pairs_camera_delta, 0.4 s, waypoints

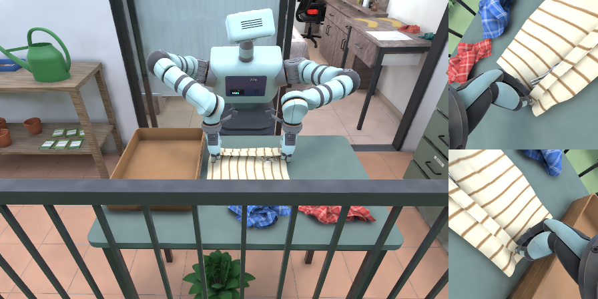R -27 19 1028, 4 39 92, -2 92 -39, 0, tips 12 35 103, 18 47 105, 3 49 105. L 213 19 1019, 4 39 92, 2 -92 39, 0, tips 14 -35 103, 18 -48 105, 4 -47 104. Base. Camera 1468, -2 -81 -59

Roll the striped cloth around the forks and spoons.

R: position x=+0 y=-1 z=-4 rotation rx=-1.3 ry=-0.1 rz=+0.2 grip=+18 thumb thumb_x=+1 thumb_y=-11 thumb_z=+2 index index_x=+0 index_y=+7 index_z=+1 middle middle_x=+0 middle_y=+5 middle_z=+1 | L: position x=+0 y=-1 z=-4 rotation rx=-1.6 ry=+0.1 rz=+0.0 grip=+19 thumb thumb_x=-1 thumb_y=+11 thumb_z=+1 index index_x=+0 index_y=-7 index_z=+0 middle middle_x=+0 middle_y=-7 middle_z=+1
